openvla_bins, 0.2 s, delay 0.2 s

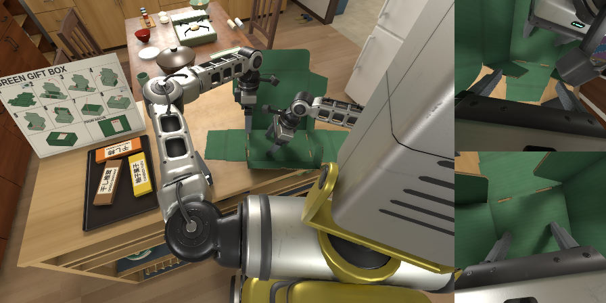R 159 -33 805, -33 53 78, 5 -82 58, 80. L 74 -115 757, 4 73 68, -6 68 -73, 110. Base. Camera 662, -5 -58 -81

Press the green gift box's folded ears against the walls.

128 128 128 128 128 128 185 127 144 123 128 128 128 255 128 128 128
